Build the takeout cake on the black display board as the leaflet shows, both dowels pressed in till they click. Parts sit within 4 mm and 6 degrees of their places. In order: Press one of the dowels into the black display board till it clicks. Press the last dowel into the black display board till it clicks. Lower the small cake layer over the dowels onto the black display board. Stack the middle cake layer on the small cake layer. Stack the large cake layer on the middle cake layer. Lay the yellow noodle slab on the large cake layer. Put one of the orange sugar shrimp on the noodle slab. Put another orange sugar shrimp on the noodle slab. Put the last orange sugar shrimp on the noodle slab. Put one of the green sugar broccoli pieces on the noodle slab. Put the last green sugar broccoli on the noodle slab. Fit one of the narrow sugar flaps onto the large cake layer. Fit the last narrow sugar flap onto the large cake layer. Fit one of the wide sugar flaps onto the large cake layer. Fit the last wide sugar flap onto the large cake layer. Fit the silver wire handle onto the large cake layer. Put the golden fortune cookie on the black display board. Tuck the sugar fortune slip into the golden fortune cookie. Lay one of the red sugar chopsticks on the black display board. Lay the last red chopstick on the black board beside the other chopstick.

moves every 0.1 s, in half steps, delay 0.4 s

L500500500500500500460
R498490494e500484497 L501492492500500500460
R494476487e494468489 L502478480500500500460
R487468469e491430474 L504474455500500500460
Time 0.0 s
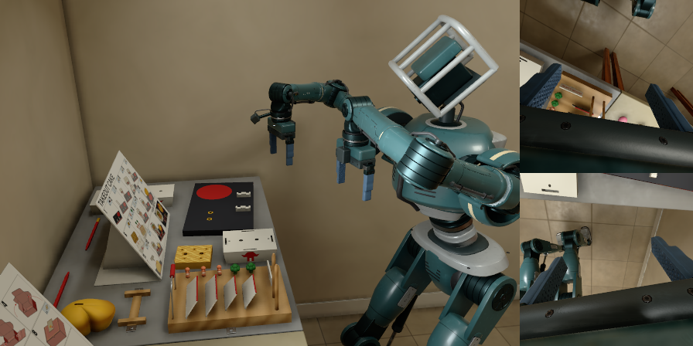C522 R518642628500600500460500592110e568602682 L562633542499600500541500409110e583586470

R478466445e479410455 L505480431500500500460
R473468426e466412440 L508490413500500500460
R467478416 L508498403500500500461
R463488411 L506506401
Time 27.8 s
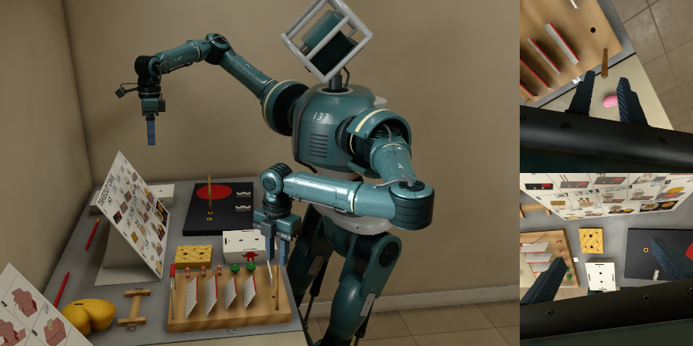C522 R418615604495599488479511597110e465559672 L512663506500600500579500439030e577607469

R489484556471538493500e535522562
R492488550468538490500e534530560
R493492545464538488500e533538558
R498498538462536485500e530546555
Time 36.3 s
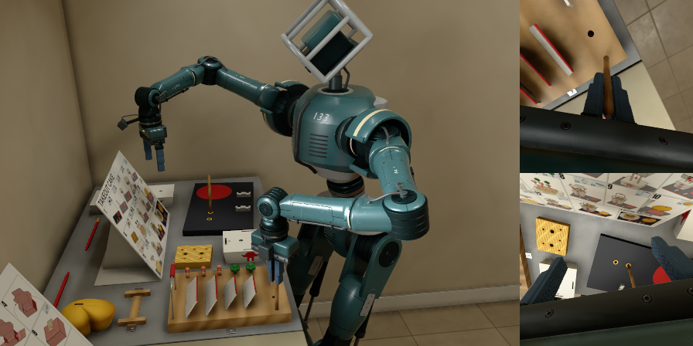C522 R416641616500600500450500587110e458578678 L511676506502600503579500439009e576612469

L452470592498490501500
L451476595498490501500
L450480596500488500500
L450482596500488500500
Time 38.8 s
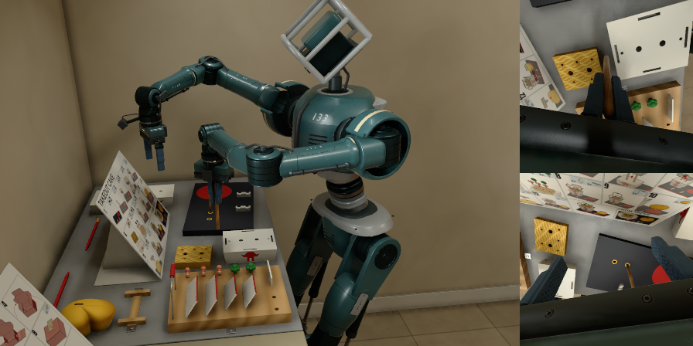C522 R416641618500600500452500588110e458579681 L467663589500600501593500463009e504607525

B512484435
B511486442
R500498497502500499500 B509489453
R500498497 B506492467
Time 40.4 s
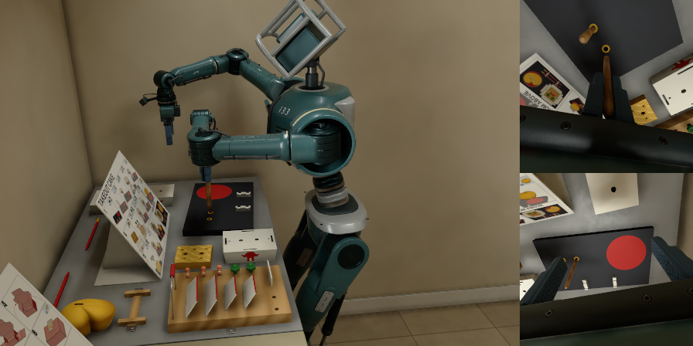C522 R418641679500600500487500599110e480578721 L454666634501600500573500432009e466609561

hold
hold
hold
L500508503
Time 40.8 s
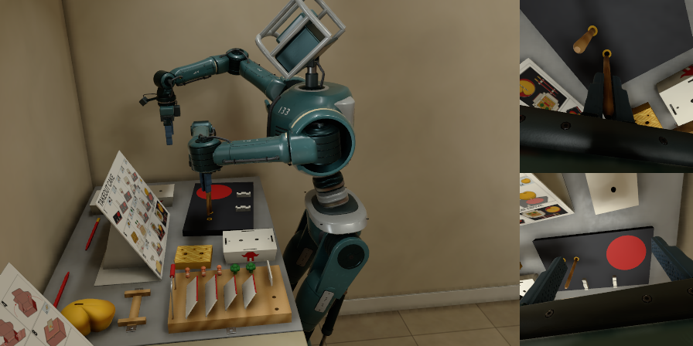C522 R418641679500600500487500599110e480578721 L454675635500600500573500432009e466613561

L503516503503500500500
L501520502
L500516500
L500510500
hold
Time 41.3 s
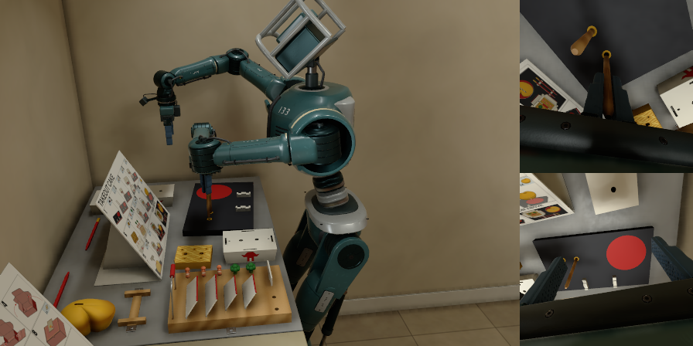C522 R418641679500600500487500599110e480578721 L454676635500600500573500432009e466614561

hold
L500500500
L500492500
L500484500
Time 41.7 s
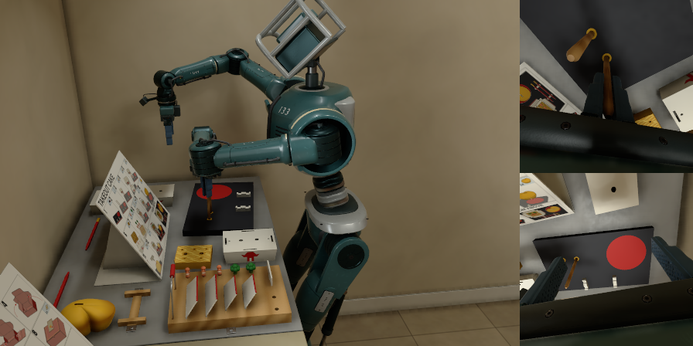C522 R418641679500600500487500599110e480578721 L454679635500600501573501432009e467615561

L500484500
L500490500
hold
hold
hold
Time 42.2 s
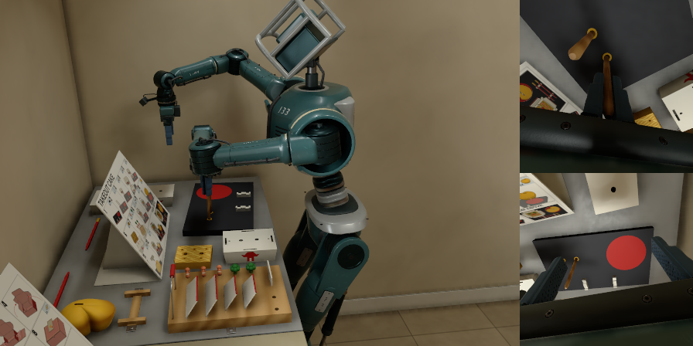C522 R418641680500600500487500599110e480578721 L454677635500600501573501431009e466615561

L500508500
L500516500
L500520500
L500516500
L500510500
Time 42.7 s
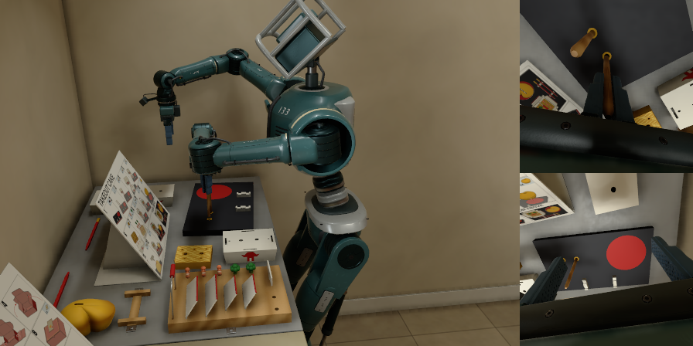C522 R418641680500600500487500599110e480578721 L454676635500600501573501432009e466614561

hold
hold
L500502500
L500494500
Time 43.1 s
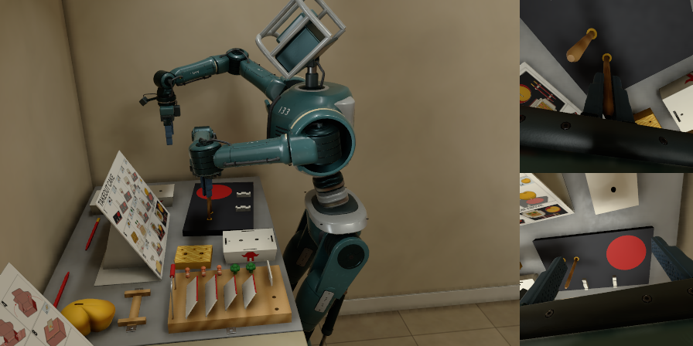C522 R418641679500600500487500599110e480578721 L454679635500600501573501431009e467615561

L500486500
L500484500
L500490500
L500496500
hold
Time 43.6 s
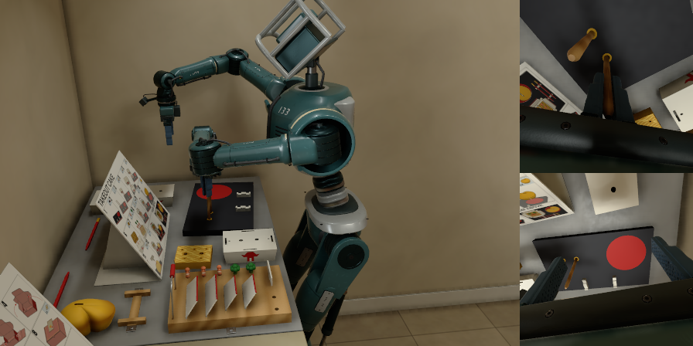C522 R418641680500600500487500599110e480579721 L454678635500600501573501431009e466615561

hold
L500508500
L498516501
L498518501
L500514500
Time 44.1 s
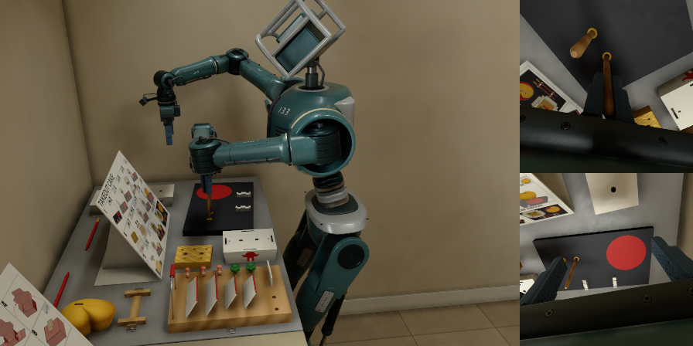C522 R418641680500600500487500599110e480578721 L454676635500600501573501431009e466614561

L500510500
hold
hold
L500502500
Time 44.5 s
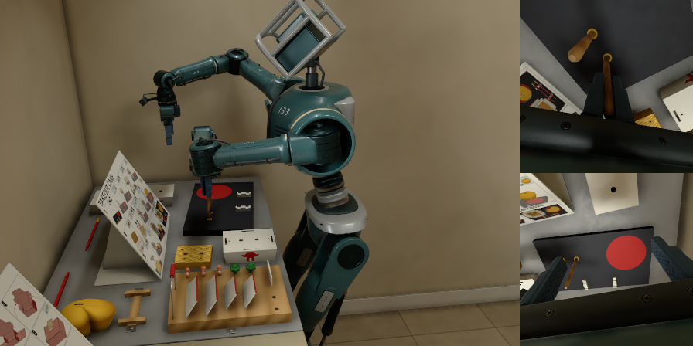C522 R418641679500600500487500599110e480578721 L454679635500600501573501431009e467615561

L500494500
L500488500
L500484500
L500490500
L500496500
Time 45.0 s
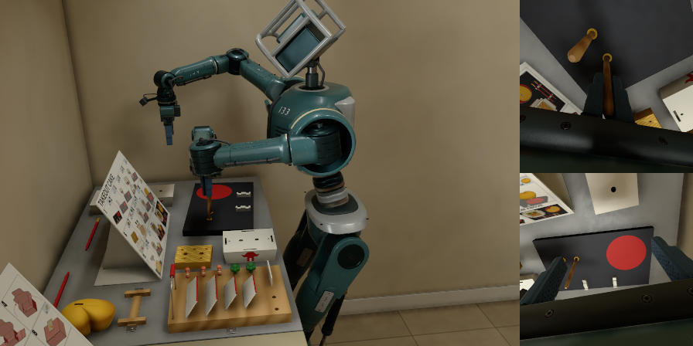C522 R418641680500600500487500599110e480578721 L454679635500600501573501431009e467615561

hold
hold
L500508497499500498500
L499516496
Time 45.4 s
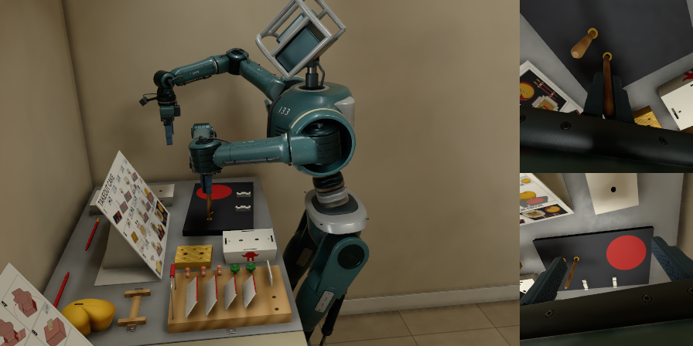C522 R418641680500600500487500599110e480578721 L454676635500600501573501432009e466614561

L500518497
L500516500
L500510500
hold
hold
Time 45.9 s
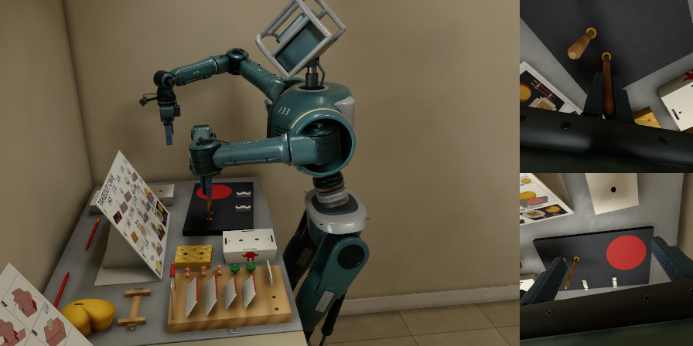C522 R418641680500600500487500599110e480578721 L454678635501600501573500431009e466615561

L499502498500500500500
hold
L500508500
L500514500
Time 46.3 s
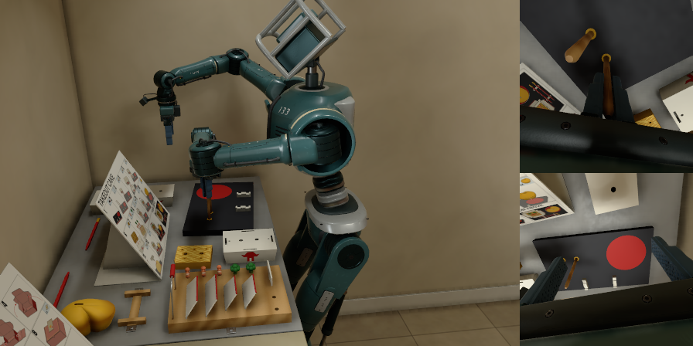C522 R418641680500600500487500599110e480578721 L454680635501600501573500431009e467616561

L500518500
L499520498
L499522498
L499524498
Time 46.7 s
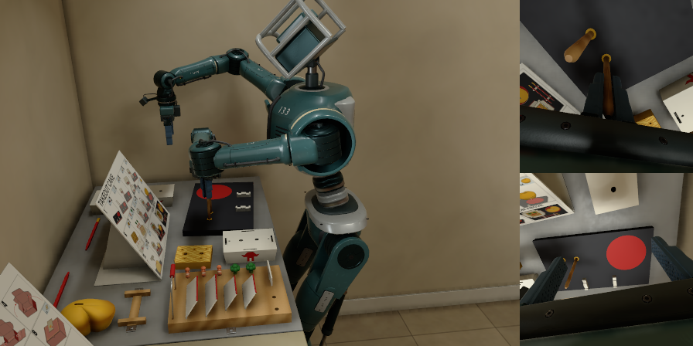C522 R418641679500600500487500599110e480578721 L454680635501600501573500431009e467616561

L500512500
L500506500
L500502500
L500496500
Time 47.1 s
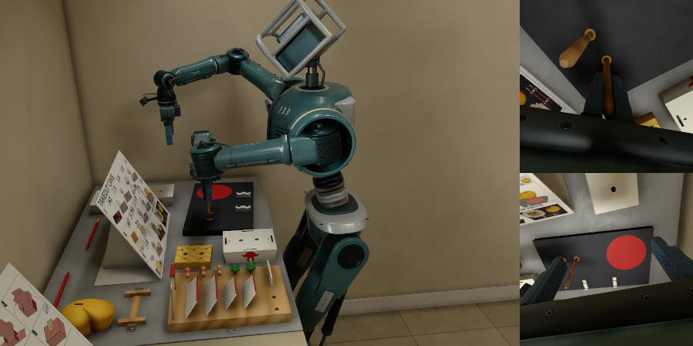C522 R418641679500600500487500599110e480578721 L454682635502600502573500431009e467617561

hold
hold
R479504497500508503460e489506493 L500496500500500500521
R456510494499520506460e473516483 L500492500
R441524492496540508460 L499478498
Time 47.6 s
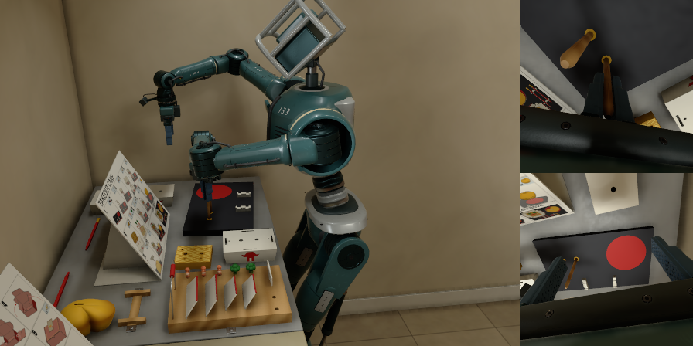C522 R418641680500600500487500599110e480579721 L454682635501600501573500431009e467617561

R434532490495556512460 L499458498
R440532490493566516460 L500440500
R450530492491568518460 L500428497
R454530494490568516467 L500418490
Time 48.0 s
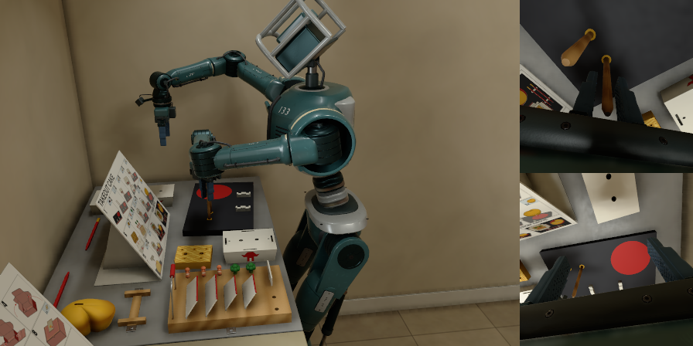C522 R412642679498600500498500600096e477580720 L454681635501600501573500431029e467617561

R454530494487566516500e487506487 L498418478
R454530494484566516500e487506487 L496428449
R454528494482566515500 L495444419
R454530494480566514500e486528493 L494458401
